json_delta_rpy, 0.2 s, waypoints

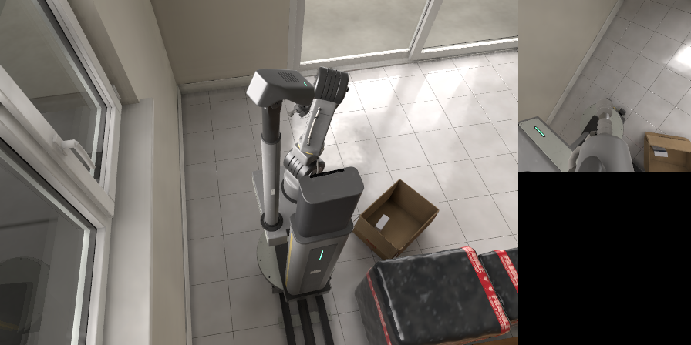R 400 -44 924, 30 46 -83, 67 -73 -16, 40. Base. Camera -622 282 2154, 52 -9 -85, -21 -98 -3

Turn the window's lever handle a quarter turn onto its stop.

{"arm": {"position": {"x": 8.3, "y": 131.3, "z": 20.0}, "rotation": {"roll": -3.6, "pitch": -1.2, "yaw": 10.2}}, "base": {"forward": 0.0, "left": -0.1, "turn_left": 0.0}}
